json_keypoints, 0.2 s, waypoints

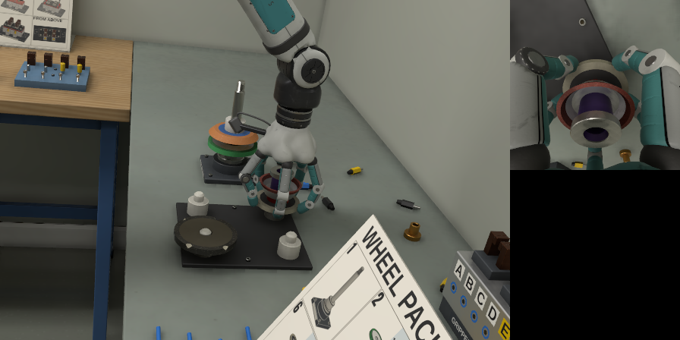R 663 -126 864, 0 0 -100, 97 -26 0, 72, tips 0 -44 146, 43 -14 146, 26 37 146, -26 35 146, -41 -13 146. Base. Camera 45 -884 1384, 53 73 -43, 84 -53 14
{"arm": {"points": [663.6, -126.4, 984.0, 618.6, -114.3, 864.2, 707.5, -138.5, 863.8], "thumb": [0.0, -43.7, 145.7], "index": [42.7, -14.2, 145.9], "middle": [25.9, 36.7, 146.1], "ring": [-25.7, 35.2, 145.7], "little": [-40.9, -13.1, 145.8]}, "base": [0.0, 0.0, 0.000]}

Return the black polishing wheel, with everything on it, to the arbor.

{"arm": {"points": [663.7, -125.8, 1001.9, 626.0, -115.7, 882.1, 700.5, -135.9, 881.8], "thumb": [0.0, -16.2, 134.5], "index": [5.7, -0.2, 127.9], "middle": [4.9, 1.8, 127.1], "ring": [-3.4, 5.0, 128.4], "little": [-4.4, -1.6, 127.9]}}
